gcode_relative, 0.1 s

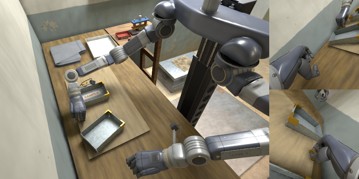R 633 -113 33, 19 18 -97, 3 98 18, 0, tips 15 37 124, 16 56 125, 6 44 72, -10 41 64, -21 39 57. L 504 267 129, 31 -15 -94, -85 40 -34, 14, tips 18 -26 106, 17 -68 108, 6 -44 74, -10 -40 66, -21 -39 59. Base. Camera 609 437 761, -33 -61 -72, -88 48 0

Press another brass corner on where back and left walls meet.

T1 G91 G1 X0.6 Y-0.4 Z10.6
T1 M100 (middle) 0.0 0.0 -1.2
T1 M100 (ring) 0.0 -0.1 -1.3
T1 M100 (little) 0.6 1.0 -2.3
T2 G91 G1 X0.0 Y0.0 Z0.0 A0.0 B0.0 C0.0 S14.6
